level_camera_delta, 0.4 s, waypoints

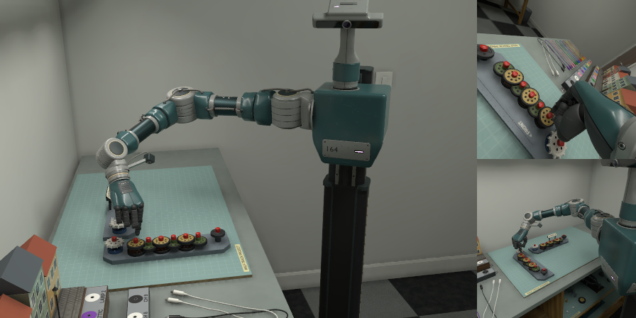R -283 613 1221, 4 100 -7, 50 -8 -86, 0, tips 21 44 80, 17 49 125, 6 43 74, -10 40 66, -22 39 59. Base. Camera 702, 0 32 95, 100 1 0

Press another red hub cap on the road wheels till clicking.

R490520500501500500500t500500500i500499500m500500500r500500501l500500500 B500500500
